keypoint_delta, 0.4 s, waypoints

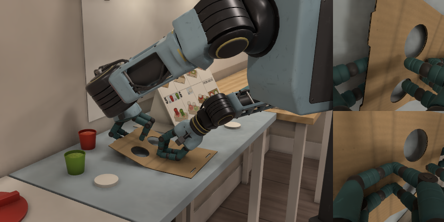R -1 435 1014, -65 70 31, -63 -72 30, 0, tips 19 1 127, 19 9 131, -19 9 132, -19 1 127. L -87 422 1067, 32 95 -4, 91 -32 -26, 36, tips 19 27 111, 19 -26 111, -19 -27 111, -19 27 111. Base. Camera 1307, 0 29 96, 100 0 0

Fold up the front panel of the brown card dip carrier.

R499506502500500501500500501t500520485i500459469m500459468r500529475 L529465495480508473477503495t500500500i500500500m500501499r500500500 B500500500
